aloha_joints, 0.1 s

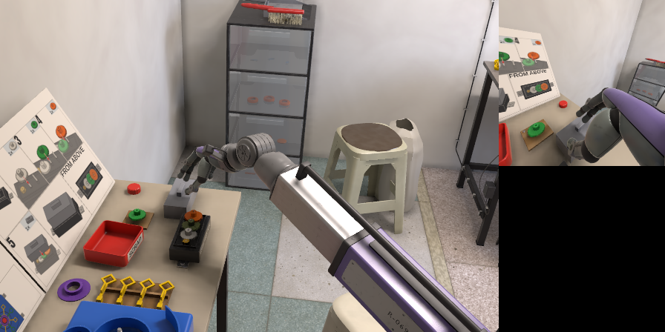R joints 34 106 170 11 -52 30, 748 -386 101, 53 22 -82, 55 -82 14, 38, tips 15 18 122, 24 72 123, 6 70 123, -8 31 78, -18 32 70. Torso joints 363. Base. Camera 316 646 827, 22 -82 -52, -96 -28 3
[0.586, 1.850, 0.170, 0.191, -0.906, 0.521, 0.41, 0.015, 0.018, 0.122, 0.024, 0.072, 0.123, 0.006, 0.070, 0.123, -0.008, 0.031, 0.078, -0.018, 0.032, 0.070, 0.363, 0.000, 0.000, 0.000]

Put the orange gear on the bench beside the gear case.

[0.581, 1.873, 0.175, 0.208, -0.993, 0.359, 0.29, 0.015, 0.025, 0.122, 0.024, 0.066, 0.123, 0.006, 0.066, 0.123, -0.009, 0.031, 0.077, -0.018, 0.032, 0.071, 0.363, 0.000, 0.000, 0.000]
